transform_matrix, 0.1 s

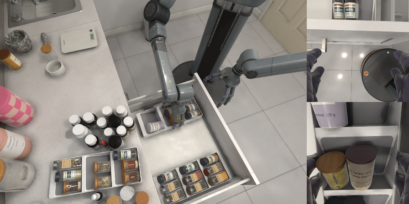R 607 -86 750, 9 -10 -99, -71 -71 1, 144, tips 22 -83 177, 22 80 176, -22 80 176, -22 -82 175. L 400 98 843, 24 -24 -94, -70 -71 0, 151, tips 22 88 176, 22 -88 176, -22 -88 176, -22 88 176. Camera 1009 -23 1755, -39 -18 -90, -42 91 0
right matrix: 0.703 -0.705 0.090 0.607 -0.699 -0.709 -0.098 -0.086 0.133 0.006 -0.991 0.750; gripper: 0.144; thumb: 0.022 -0.083 0.177; index: 0.022 0.080 0.176; middle: -0.022 0.080 0.176; ring: -0.022 -0.082 0.175
left matrix: 0.669 -0.704 0.238 0.400 -0.661 -0.710 -0.242 0.098 0.340 0.005 -0.940 0.843; gripper: 0.151; thumb: 0.022 0.088 0.176; index: 0.022 -0.088 0.176; middle: -0.022 -0.088 0.176; ring: -0.022 0.088 0.176

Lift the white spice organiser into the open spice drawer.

right matrix: 0.702 -0.705 0.095 0.607 -0.699 -0.709 -0.091 -0.085 0.132 -0.002 -0.991 0.747; gripper: 0.129; thumb: 0.022 -0.063 0.181; index: 0.022 0.043 0.180; middle: -0.022 0.042 0.180; ring: -0.022 -0.042 0.180
left matrix: 0.669 -0.704 0.239 0.399 -0.661 -0.711 -0.242 0.098 0.340 0.004 -0.940 0.844
